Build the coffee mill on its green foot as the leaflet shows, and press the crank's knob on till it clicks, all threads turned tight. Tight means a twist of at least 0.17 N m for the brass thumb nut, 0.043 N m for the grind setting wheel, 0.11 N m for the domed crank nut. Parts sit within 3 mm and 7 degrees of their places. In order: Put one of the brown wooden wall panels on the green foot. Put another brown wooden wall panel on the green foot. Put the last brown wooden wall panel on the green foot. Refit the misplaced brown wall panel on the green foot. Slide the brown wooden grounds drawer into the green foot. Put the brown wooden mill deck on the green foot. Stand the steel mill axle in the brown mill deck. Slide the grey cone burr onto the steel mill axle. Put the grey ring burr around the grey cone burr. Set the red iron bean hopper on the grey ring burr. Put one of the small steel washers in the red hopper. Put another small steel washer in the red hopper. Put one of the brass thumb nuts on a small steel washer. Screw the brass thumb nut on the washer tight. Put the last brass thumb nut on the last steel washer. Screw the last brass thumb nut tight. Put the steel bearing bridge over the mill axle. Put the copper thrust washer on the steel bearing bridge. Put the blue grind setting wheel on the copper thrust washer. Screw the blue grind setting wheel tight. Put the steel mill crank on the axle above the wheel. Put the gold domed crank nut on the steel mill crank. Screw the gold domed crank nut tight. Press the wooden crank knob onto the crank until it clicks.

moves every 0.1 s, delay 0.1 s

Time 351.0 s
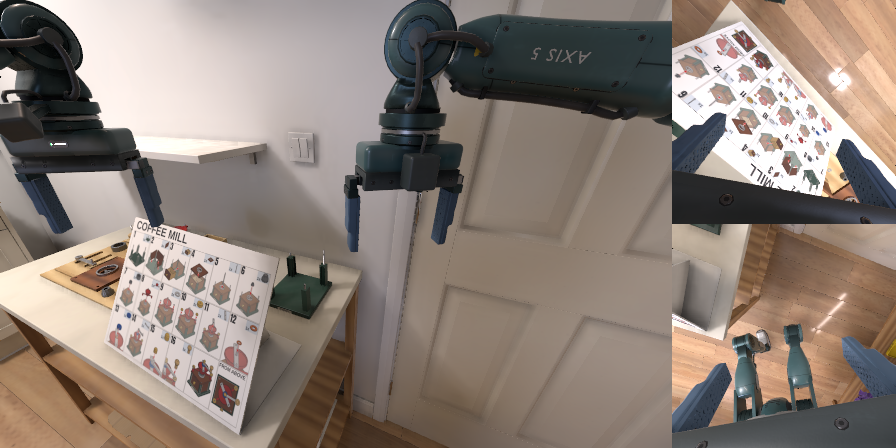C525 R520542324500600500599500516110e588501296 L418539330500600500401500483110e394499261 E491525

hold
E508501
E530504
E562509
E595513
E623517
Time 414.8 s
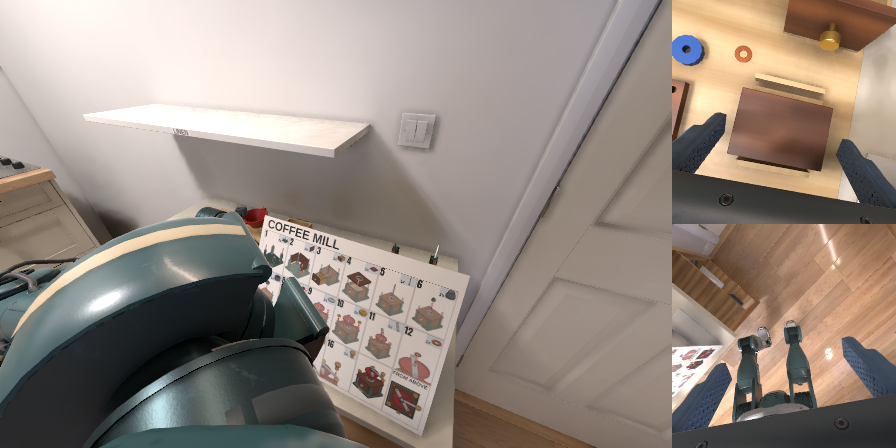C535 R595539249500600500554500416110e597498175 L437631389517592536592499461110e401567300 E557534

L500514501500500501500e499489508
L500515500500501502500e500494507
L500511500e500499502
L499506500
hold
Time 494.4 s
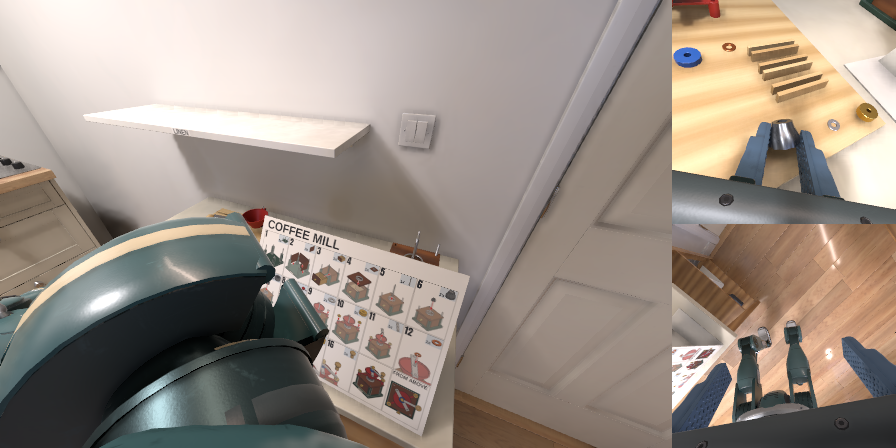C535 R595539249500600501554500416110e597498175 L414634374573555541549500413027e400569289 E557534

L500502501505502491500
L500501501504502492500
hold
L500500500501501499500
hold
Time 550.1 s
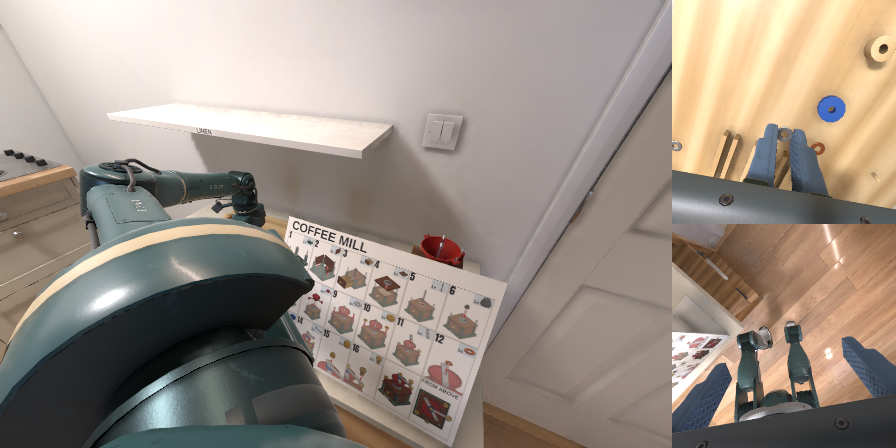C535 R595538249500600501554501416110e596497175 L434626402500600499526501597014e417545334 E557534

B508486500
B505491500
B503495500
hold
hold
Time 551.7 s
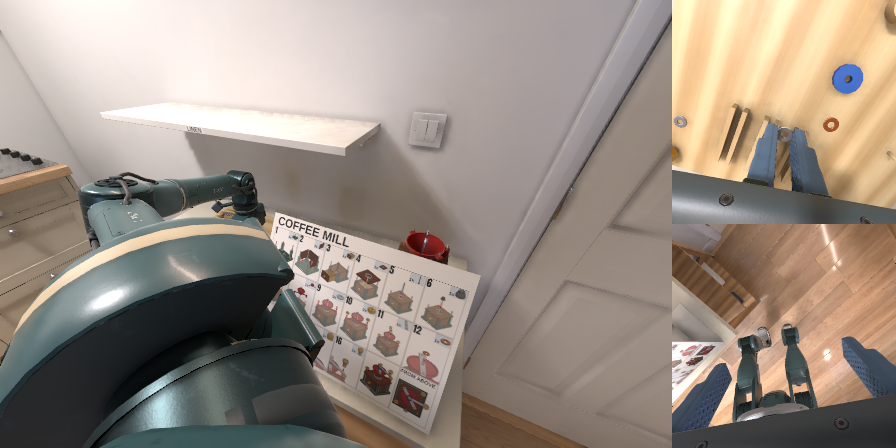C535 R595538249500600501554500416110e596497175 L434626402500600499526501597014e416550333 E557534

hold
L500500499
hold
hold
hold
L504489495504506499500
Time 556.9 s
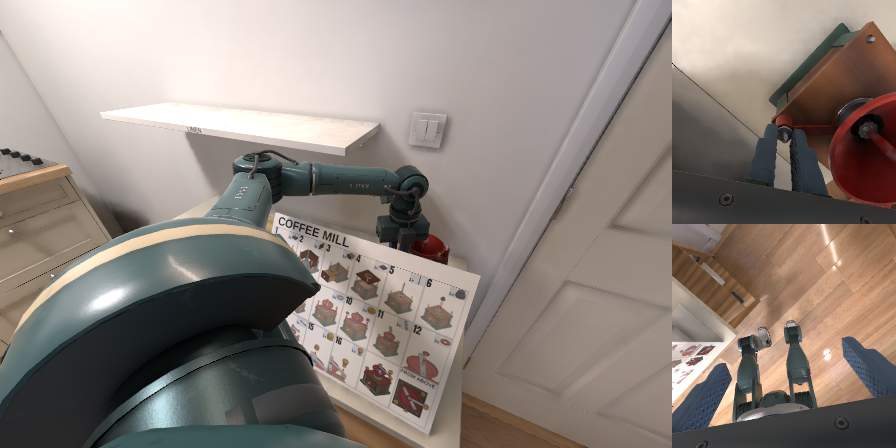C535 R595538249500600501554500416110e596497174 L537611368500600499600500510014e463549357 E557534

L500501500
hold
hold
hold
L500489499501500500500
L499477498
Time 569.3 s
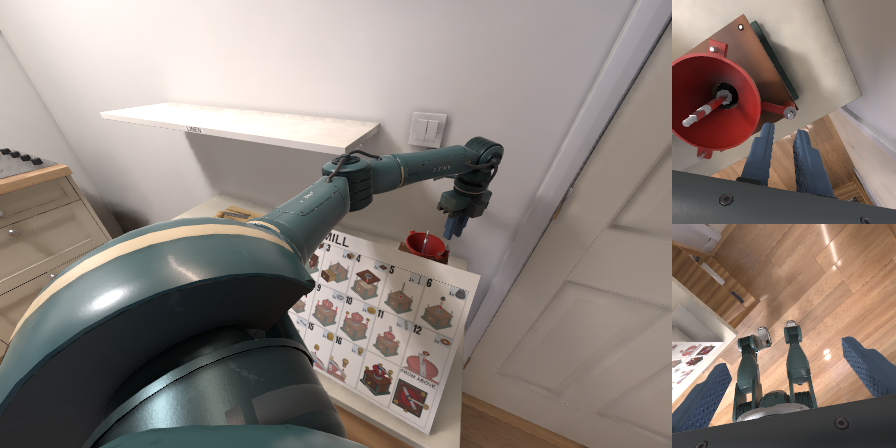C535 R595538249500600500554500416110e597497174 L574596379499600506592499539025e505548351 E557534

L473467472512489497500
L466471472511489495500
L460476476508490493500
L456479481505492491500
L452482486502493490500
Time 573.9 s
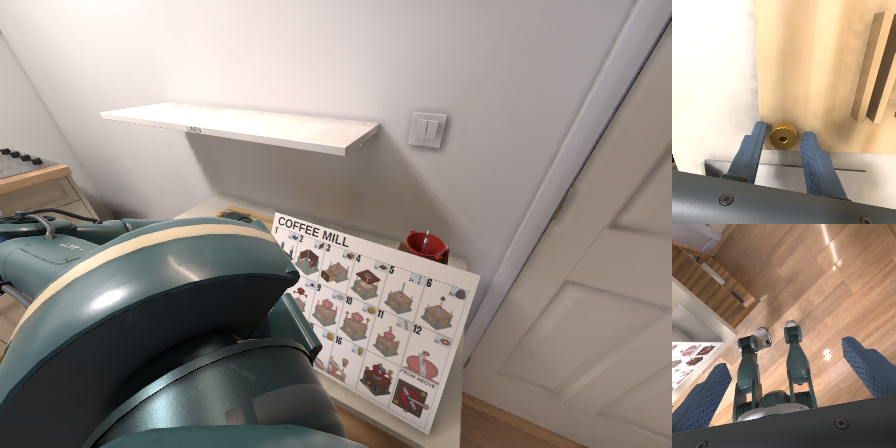C535 R595538249500600501554500416110e596497174 L446638363506600494560501580035e402553310 E557534

L500500500
L500500500500500500465
hold
hold
hold
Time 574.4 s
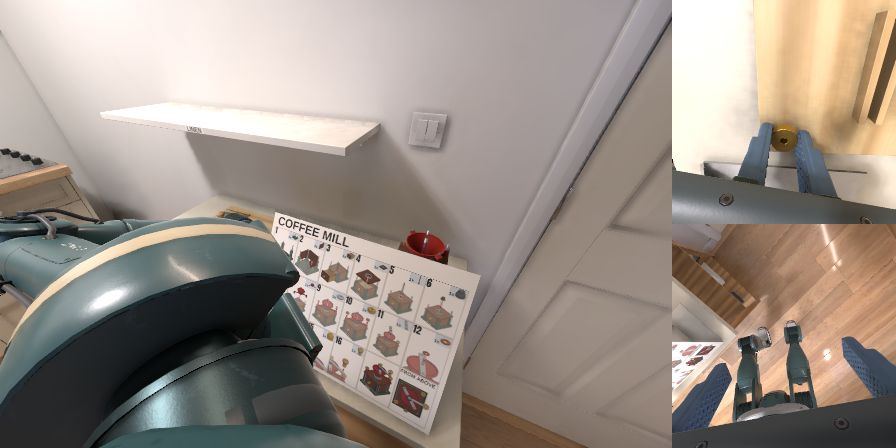C535 R595538249500600501554500416110e597497175 L446638363506600494559501580022e402553310 E557534

hold
hold
L500491501
L499481504e498498496
L499475512501500500500e500499500
L499471521502500500500e502498505
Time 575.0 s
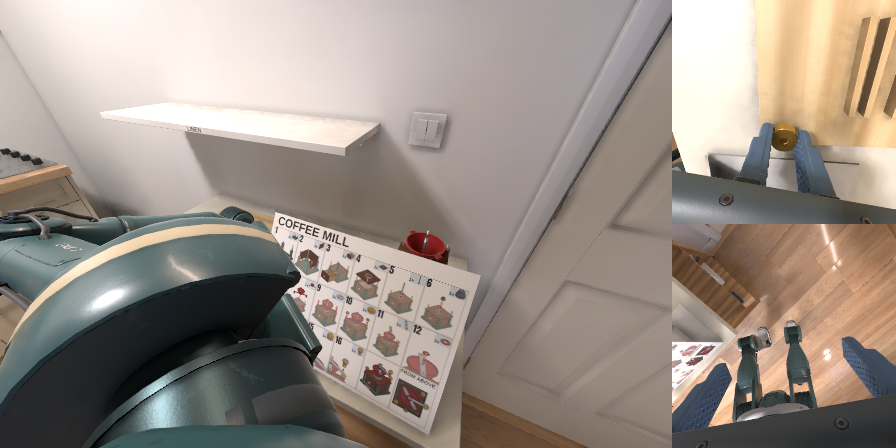C535 R595538249500600501554500416110e597497175 L445632364507600494559501580022e402552310 E557534

L500465529503500500500e503497508
L501460533505500499500e504496510
L503456534508499498500e504497509
L506454532510498497500e502498505
L510452528514497495500e501502501
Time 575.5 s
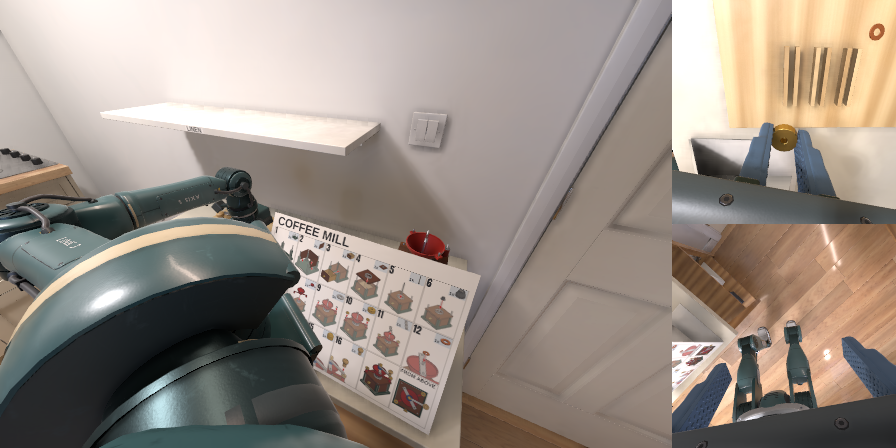C535 R595538249500600500554500416110e596497174 L446612380509600504559492581022e403551313 E557534

L515452523517496492500e498506494
L523451515519495490500e496506490
L529452507518495489500e496507490
L535456498516496489500e498508493
L539461491513498490500e500507498
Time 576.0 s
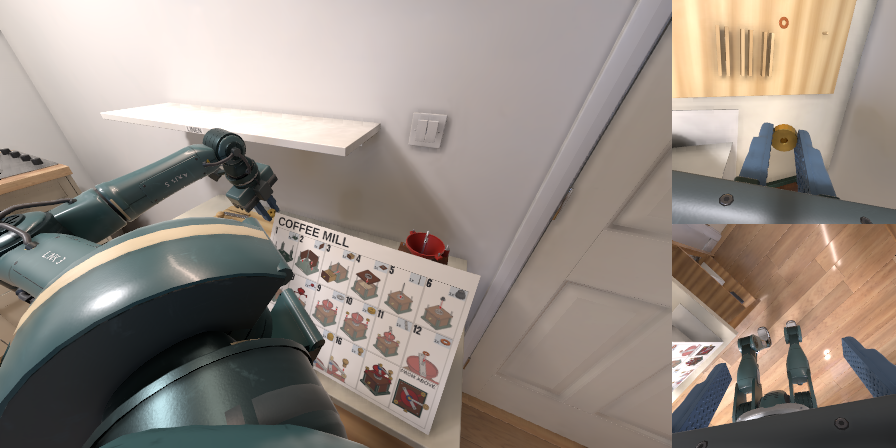C535 R595539249500600500554500416110e597498175 L458586389522591535548458577022e402553311 E557534

L541465486509499492500
L543468483505500494500
L544473480501501496500
L545476479499502497500e514493528
L546479478498502498500e520492534
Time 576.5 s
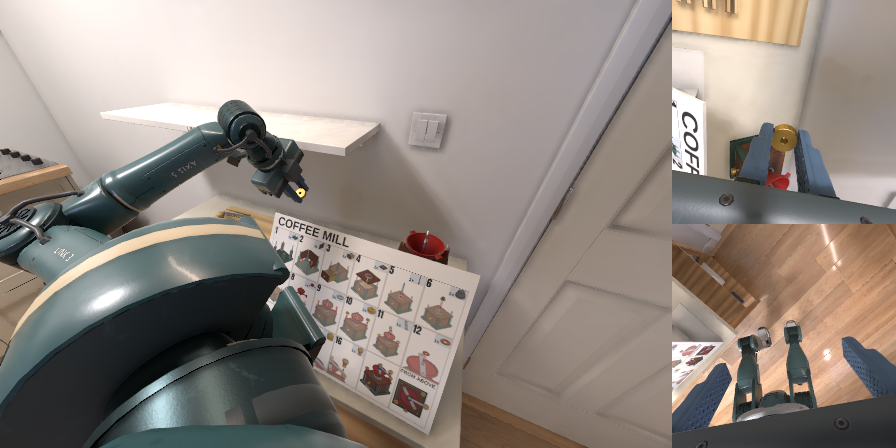C535 R595538249500600500554500416110e597497175 L480568381532583546541444572022e404553316 E557534

L547481479497502500500e526487539
L549484480496502501500e534485543
L550486481495502502500
L550490483494502503500
L551493486494502505500
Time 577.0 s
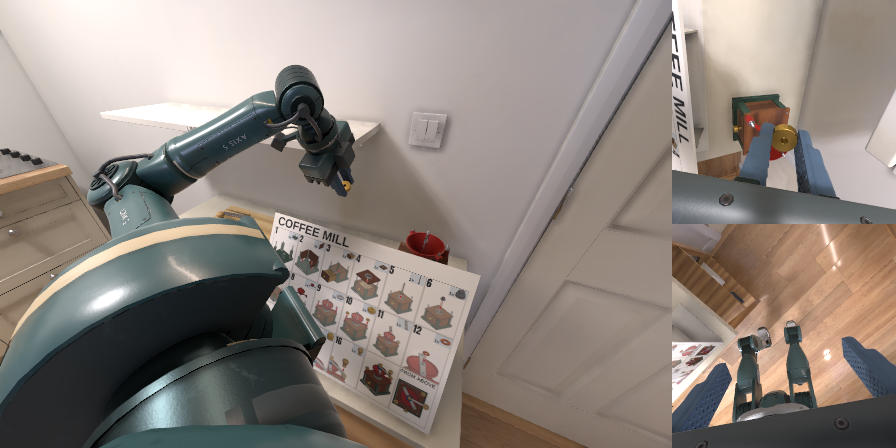C535 R595538249500600500554500416110e597497175 L507559370532586539544450574022e420546337 E557534

L552496490494502506500
L553499493493501507500
L553503496492500507500
L553507499493500508500
L552511503493499509500e561490510
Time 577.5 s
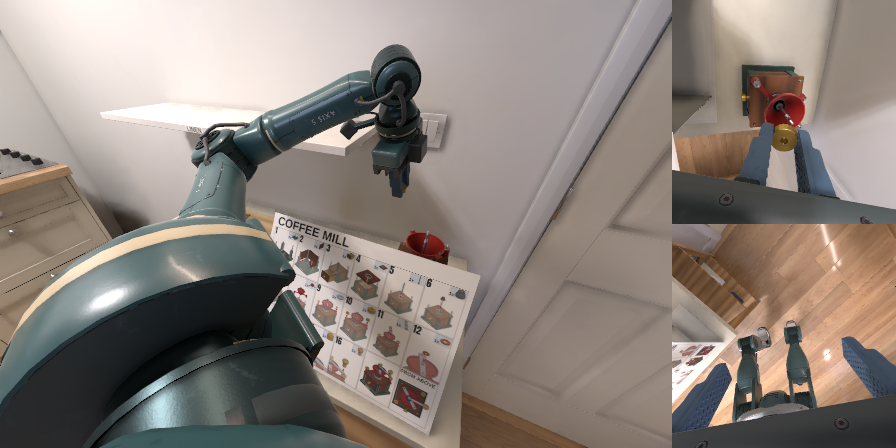C535 R595538249500600500554500416110e596497175 L535558366521594526551466579022e452538355 E557534

L550513505493498508500e558490504
L549516508492496507500
L547520511492494507500
L543527515492491505500
L539531517492487502500
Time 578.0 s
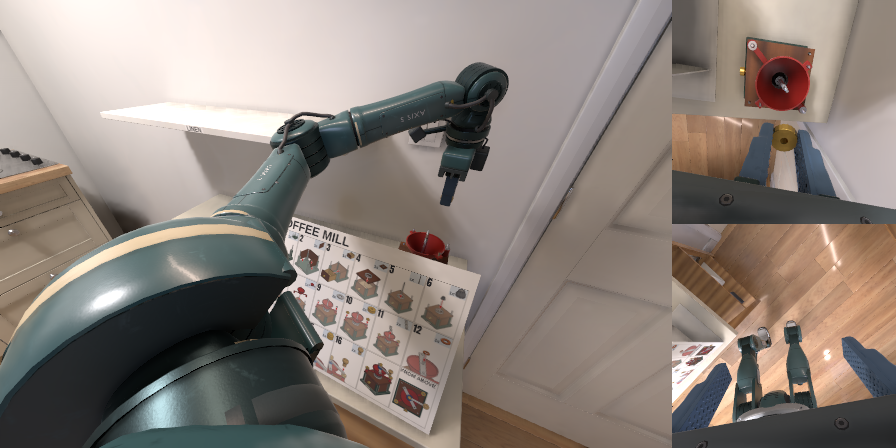C535 R595538249500600501554500416110e596497175 L561567370505599512548487587022e484535356 E557534

L532537520493482499500
L525542521493478497500
L517547521494477495500
L510547518495479494500
L504540513497485495500
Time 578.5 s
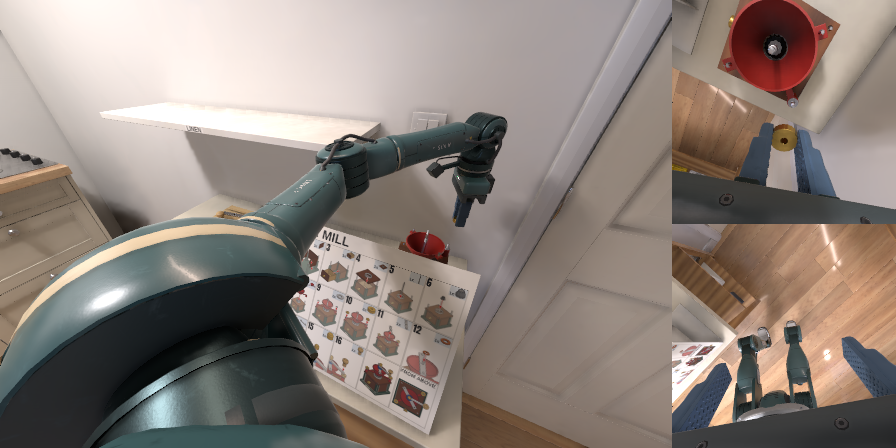C535 R595538249500600501554500416110e596497175 L575589380505600500515499599022e502542352 E557534

L501529507499493497500
L499515503500498499500
L499505501
hold
hold
L500510500500499500500
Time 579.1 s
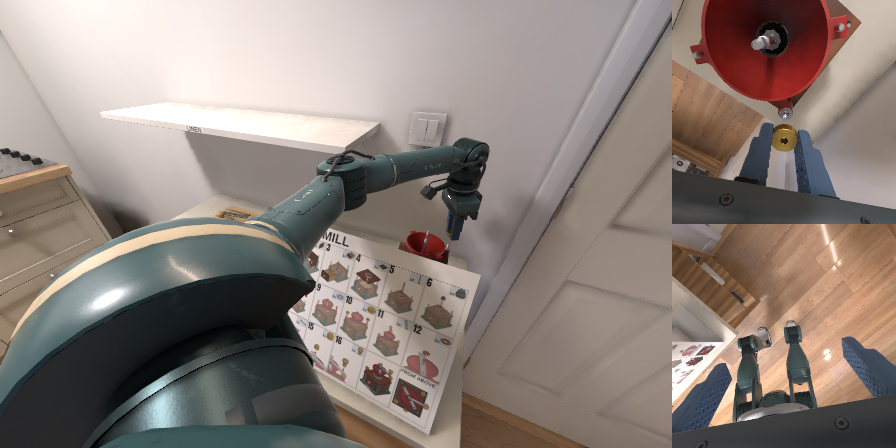C535 R595538249500600501554500416110e596497175 L575599382509600499505500600022e502548352 E557534

L499519500
L499520501
L500513501
L500506500
hold
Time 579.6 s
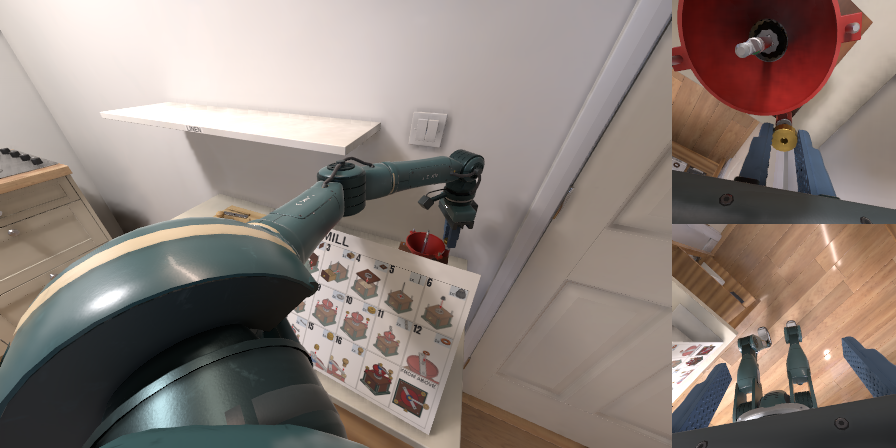C535 R595538249500600501554500416110e596497175 L575606382509600499504501600022e502551352 E557534

L500500500
hold
L500500500
L500503500
L500505500
L500504500
hold
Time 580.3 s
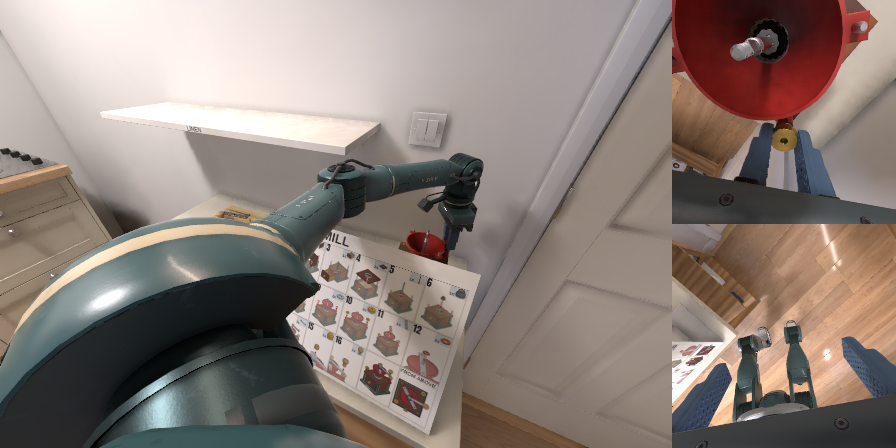C535 R595538249500600501554500416110e596497175 L575608382509600499504500600022e502552352 E557534

hold
L500500500500517500500
L500500500501536500500
L500500500501548500500
L499500500501553500500
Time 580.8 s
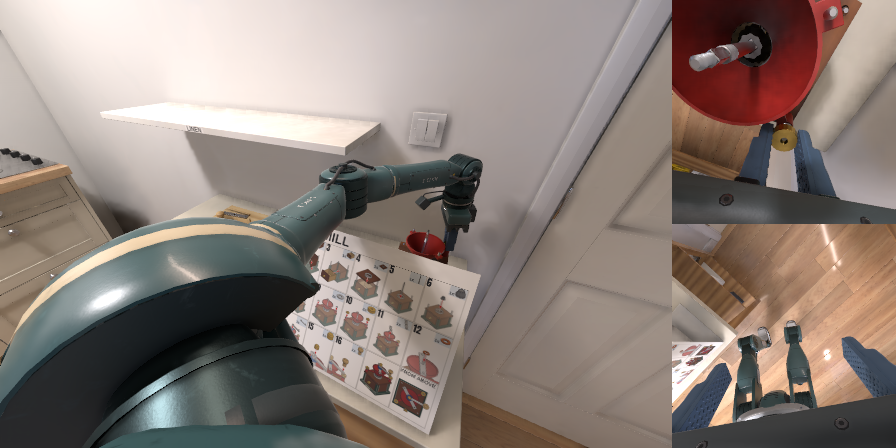C535 R595538249500600501554500416110e596497175 L575608382508600497529500596022e503552351 E557534

L499500500502555500500
L499501500502556500500
L499501500501556500500
L499501501501556500500
L499501501501557500500
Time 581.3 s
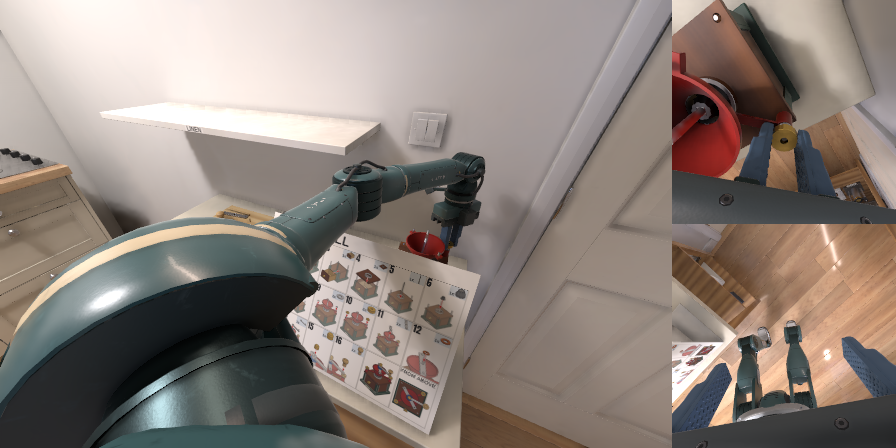C535 R595538249500600501554500416110e596497175 L575608382502600491596500527022e510551348 E557534

L499501501501557500500
L499501501501556499500
L499501501501556499500
L499501501501556500500
L499501501501556500500
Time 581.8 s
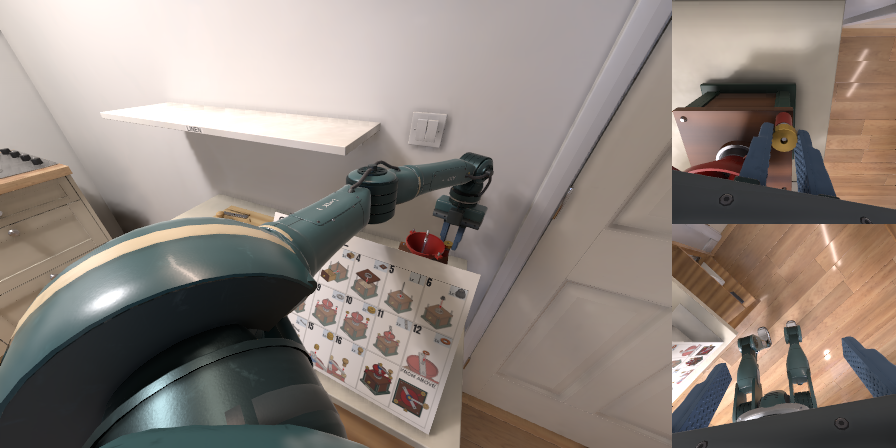C535 R595538249500600501554500416110e596497175 L575608382494600494572500431022e515550345 E557534

L499501501501556500500
L499501501501556500500
L499501501501556500500
L500500501501556500500
L500500501501556500500
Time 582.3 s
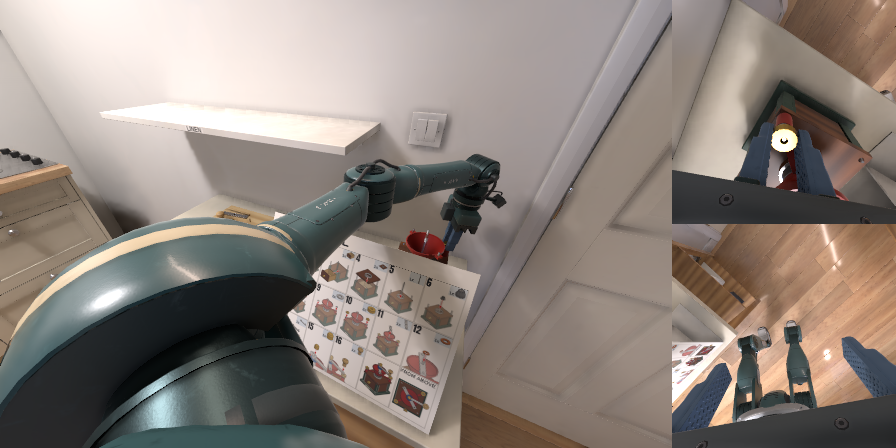C535 R595538249500600501554500416110e596497175 L575608382492600501477500403022e513550346 E557534

L500500501501556500500
L500500501501556500500
L500500500501556499500
L500500500501556499500
L500500500501556500500
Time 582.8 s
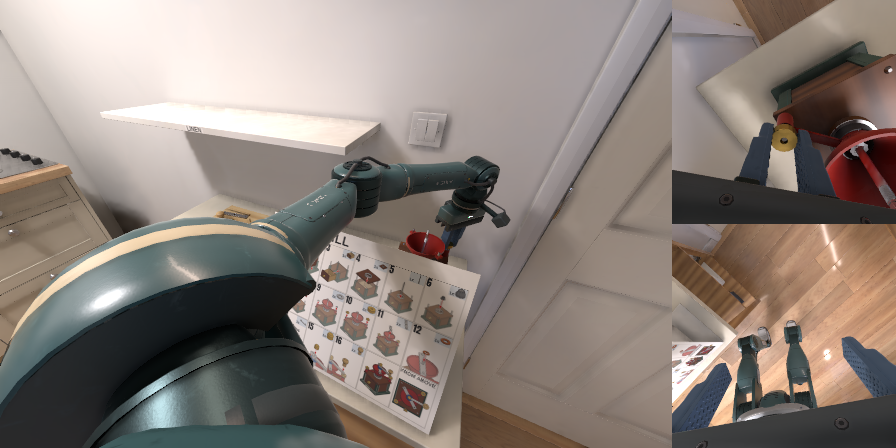C535 R595538249500600501554500416110e596497175 L575608383497600508405500470022e507550350 E557534

L500500500500556500500
L500500500500555500500
L500500500501550500500
L500500500501543500510
L500500500500526500507
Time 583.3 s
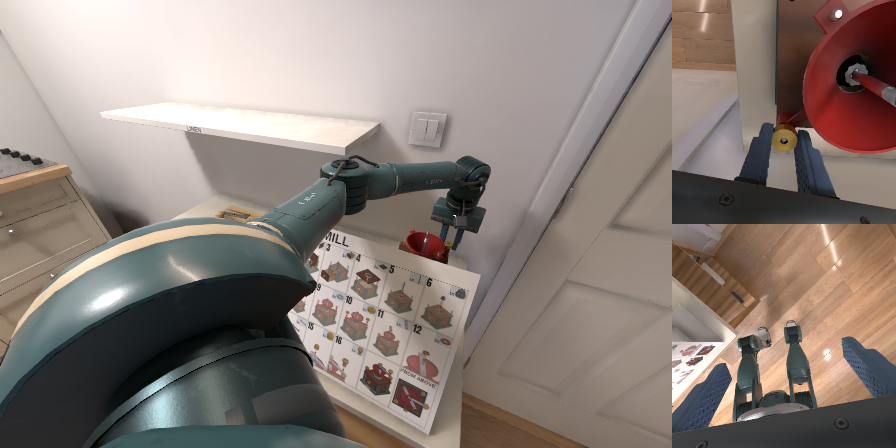C535 R595538249500600501554500416110e596497175 L575609383505600506424500564022e503550352 E557534

hold
hold
hold
hold
L500500500497482503500
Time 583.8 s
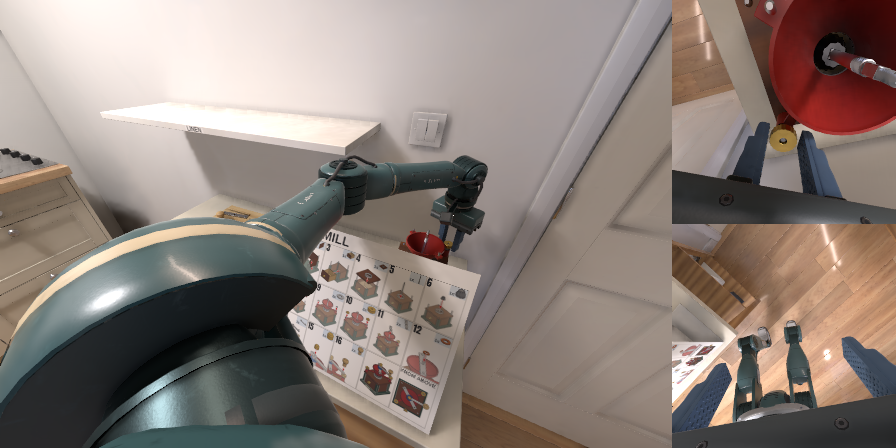C535 R595538249500600501554500416110e596497175 L575609383507600504440500580029e502550352 E557534

L499500499495463507500
L500500499495450505500
L500500499498444502500
L499501500499441500500
L500501500500441500500
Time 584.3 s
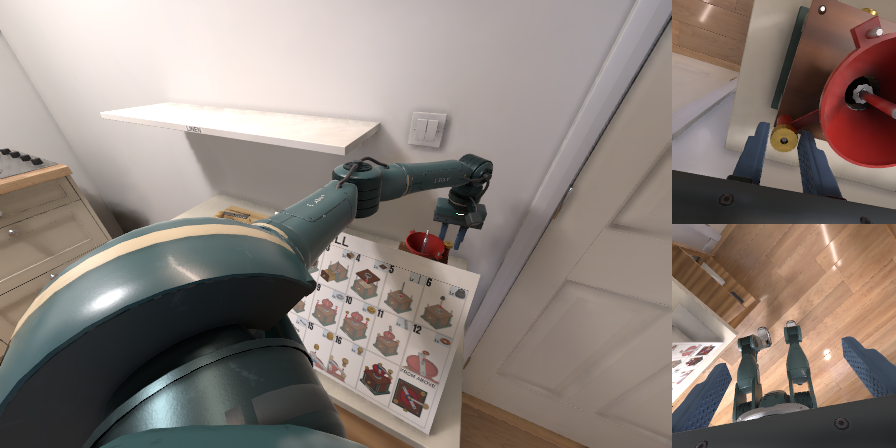C535 R595538249500600500554500416110e596497175 L575609382499600500403499525029e508550349 E557534

L500500500500441500500
L501500500500441500500
L500500500499440499500
L500500500499440499500
L500500500500441500500
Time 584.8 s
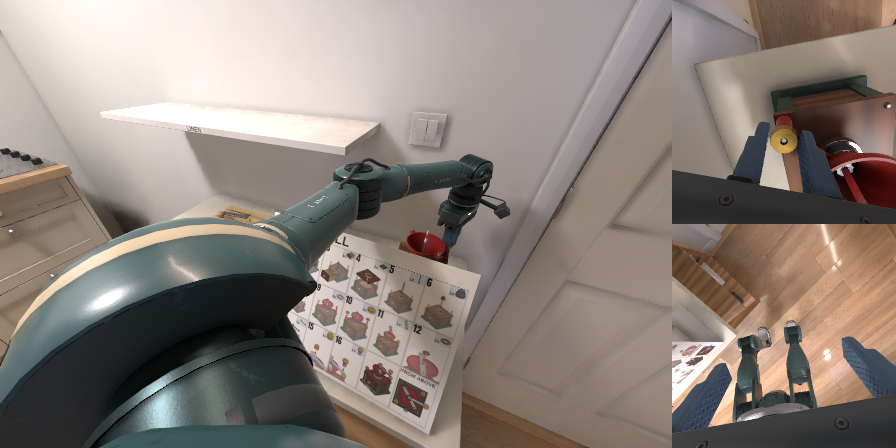C535 R595538249500600501554500416110e596497175 L575609382499600499433499425029e509550349 E557534

L500500500500441500500
L500500500499441500500
L500500501499441500500e500496500
L500500500500441500500
L500499500500441500500
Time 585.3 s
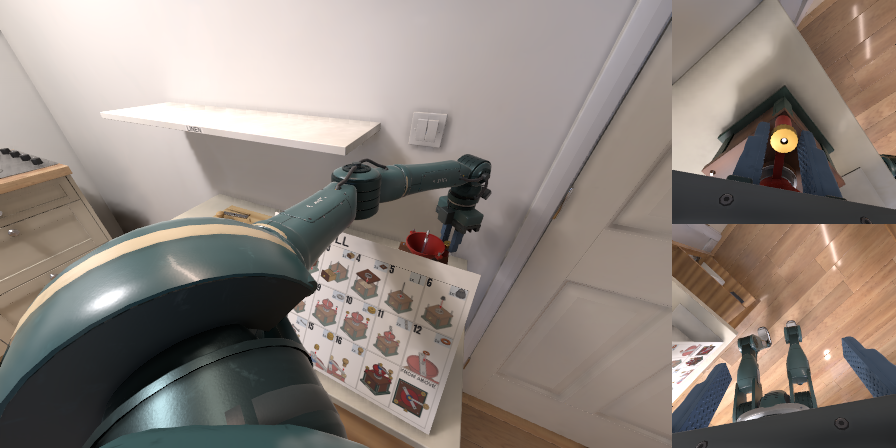C535 R595538249500600501554500416110e596497175 L575609382500600499536499407029e508550349 E557534

L500500500499440500500
L500500500499440500500
L500500499499441500500
L500500500500441500500
L500500500500441500500
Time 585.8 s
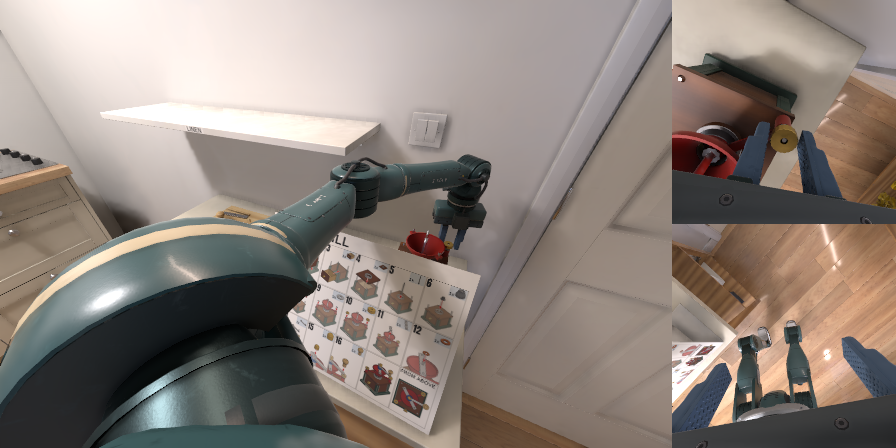C535 R595538249500600500554500416110e596497175 L575609382501600500599499489029e507550349 E557534

L500500500499441500500
L500500500499441500500
L500500500499441500500
L500500500500446500500
L500500500500455500471
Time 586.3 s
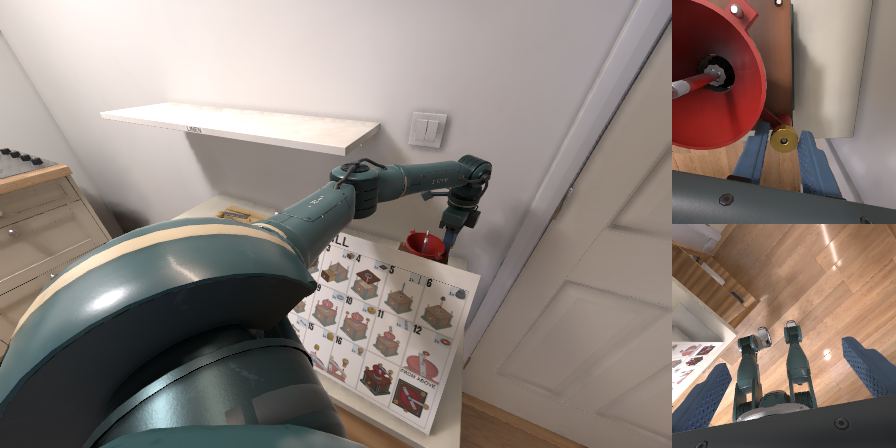C535 R595538249500600501554500416110e596497175 L575609382500600500555499583029e507551349 E557534

L500500500500473500500
L500500500500490500500
hold
hold
hold
L500500500499519500500
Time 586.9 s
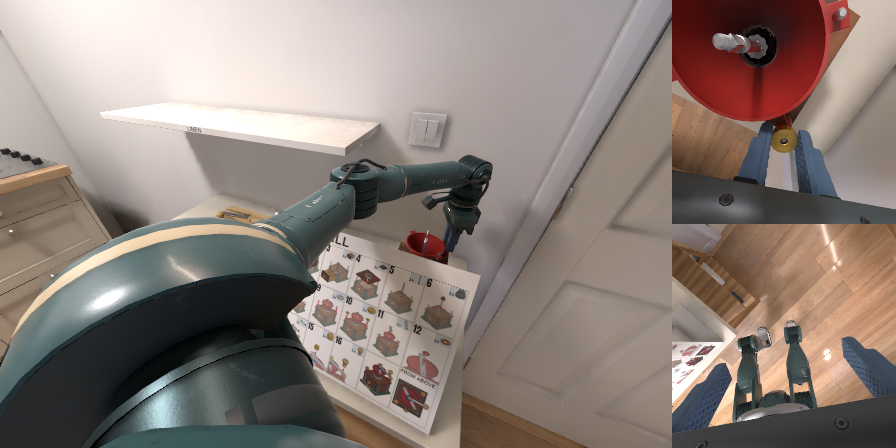C535 R595538249500600501554500416110e597497175 L575609382500600501515499599024e507551349 E557534

L500500500499538501500
L500500500500550501500
L500500500500556500500
L500500500500559500500
L500500500501559500500
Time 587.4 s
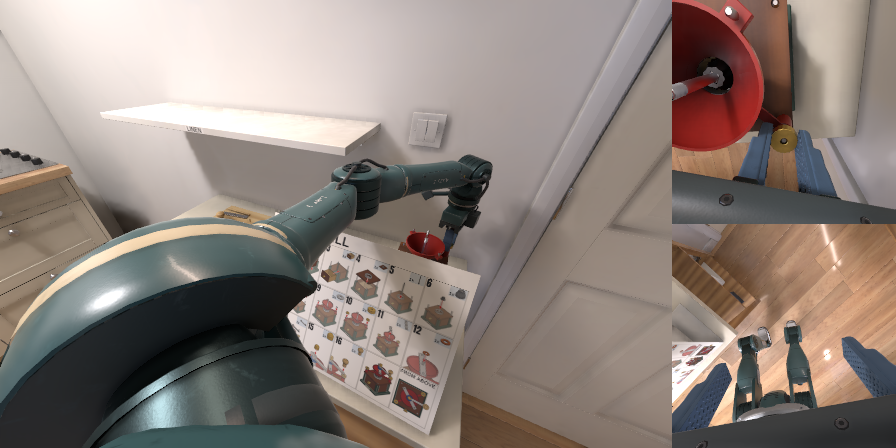C535 R595538249500600500554500416110e596497175 L575609382500600500574500567024e508551349 E557534

L500500500501559500500
L500500500501559500500
L500500500501559500500
L500500500500559500500
L500500500500559500500
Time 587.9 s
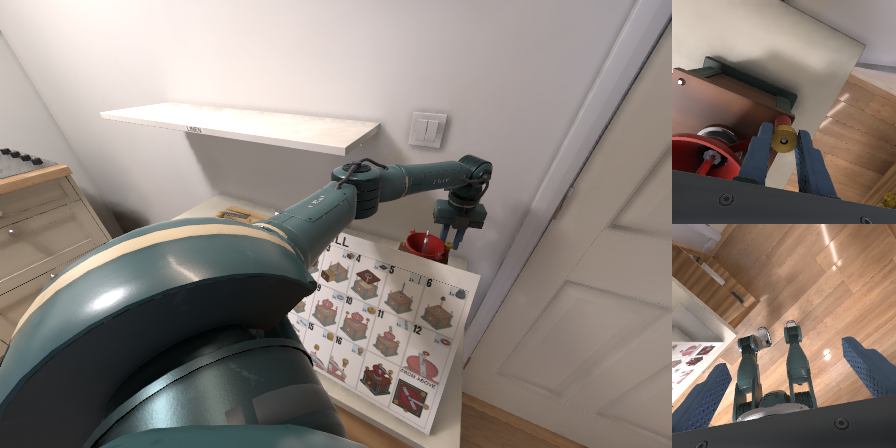C535 R595538249500600501554500416110e596497175 L575609382500600500594500466024e508550349 E557534

L500500500501559500500
L499500500501560500500
L499500500501560500500
L499500500501559500500
L500500500501559500500
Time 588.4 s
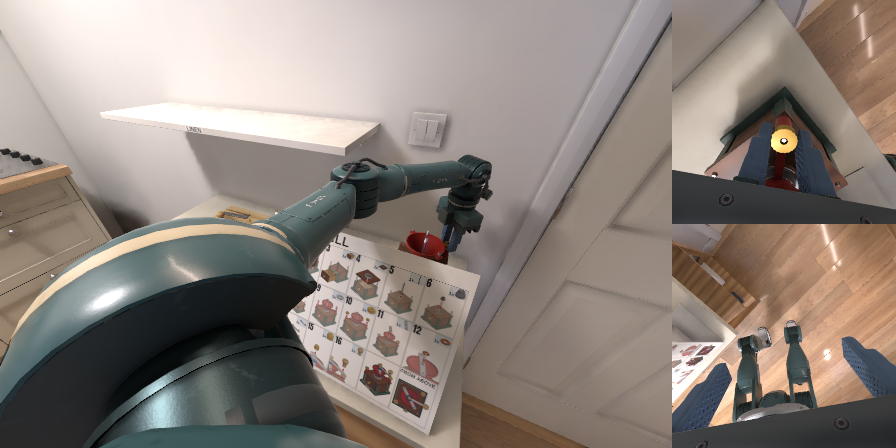C535 R595538249500600500554500416110e596497175 L575609382500600500512500401024e507550349 E557534

L500500500501559501500
L500500500501559500500
L500500500500559500500
L499500500500559500500
L499500500501559500500
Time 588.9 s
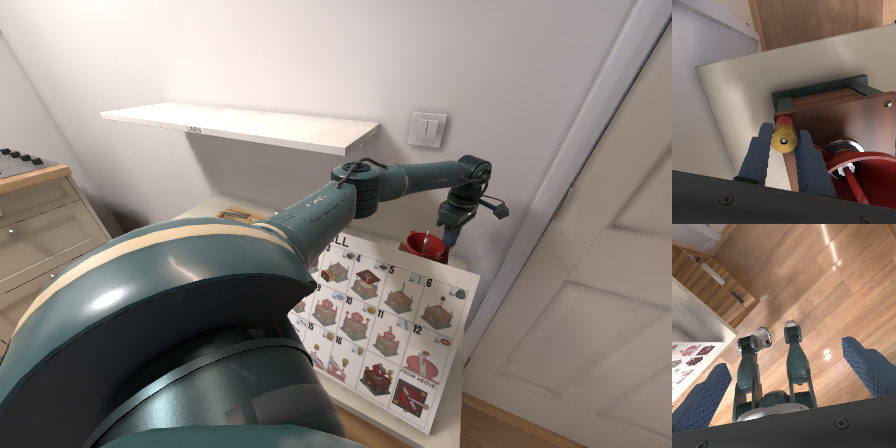C535 R595538249500600501554500416110e596497175 L575609382500600500418500443023e508550349 E557534

L500501500501559500500
L500501500501559500500
L500501500500559500500
L500501500500554500500
L500501500500545500510
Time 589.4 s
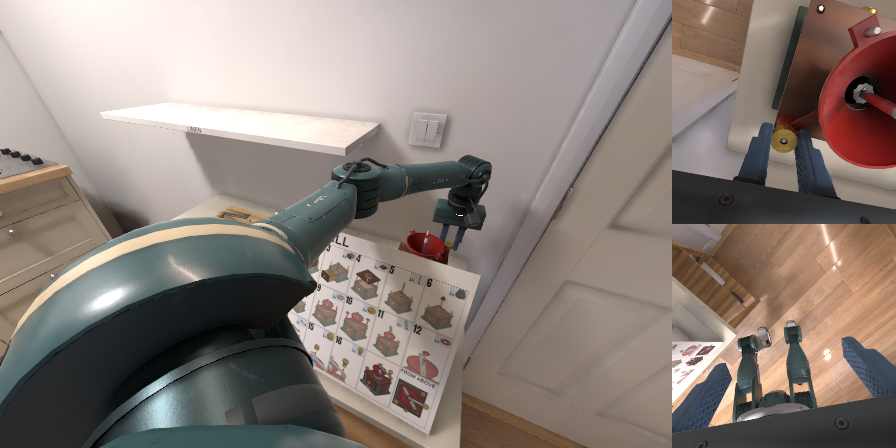C535 R595538249500600501554500416110e597497175 L575609382500600500412500547023e508550349 E557534

L500501500501527500506
L500500500501510500500
L499500500500502500500
hold
L500500500
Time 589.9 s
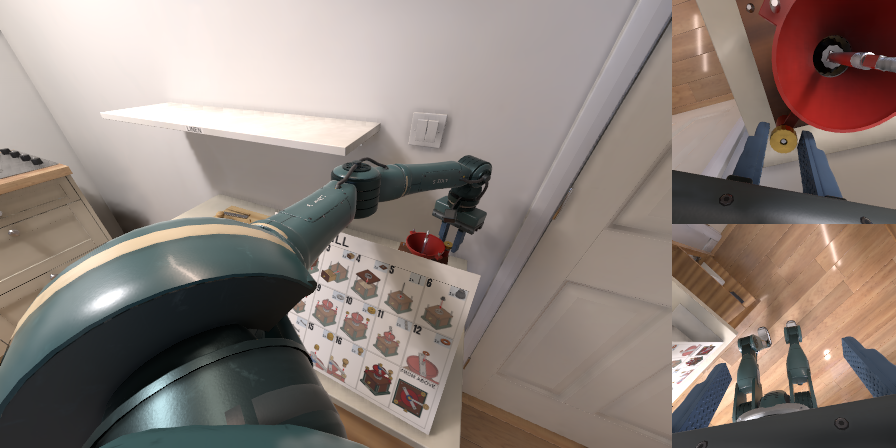C535 R595538249500600501554500416110e597497175 L575609382500600500440500580029e508550349 E557534

hold
hold
hold
L500500500500481500500
L500499499501461500500
L500500499500449500500
